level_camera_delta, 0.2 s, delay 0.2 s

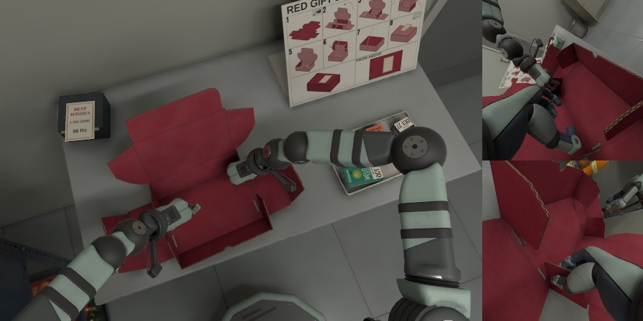R 19 996 339, 4 94 35, -91 18 -36, 0, tips 14 32 104, 18 43 105, 3 42 105, -10 42 101. L -133 933 209, -12 97 21, -85 1 -53, 27, tips 13 -12 91, 13 -67 92, 5 -37 63, -9 -34 55. Base. Camera 1038, 2 93 36, 100 -2 0

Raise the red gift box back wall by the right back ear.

R502506500499500499500t502518493i499493497m501494497r500500500 L483478474539512506499t500501500i500500500m500500500r500500500 B500500500
